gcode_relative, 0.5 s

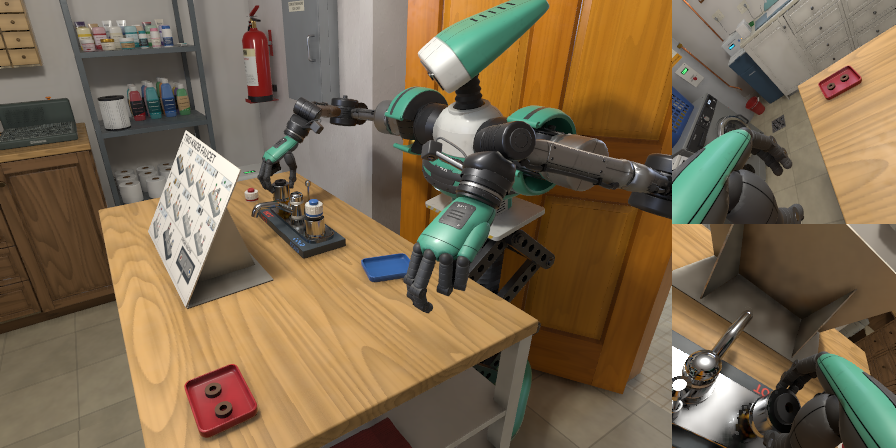R 486 -277 100, 0 2 -100, 100 -5 0, 42, tips 15 18 124, 23 75 125, 6 76 125, -10 43 56, -22 42 51. L 545 428 171, 0 0 -100, -98 -21 0, 40, tips 14 -19 124, 24 -74 125, 7 -74 125, -10 -40 66, -21 -39 59. Base. Camera 904 801 519, -43 -79 -43, -87 49 -3

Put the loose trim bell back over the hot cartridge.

T1 G91 G1 X-0.5 Y-0.6 Z-4.6 A0.0 B0.0 C0.0 S27.9
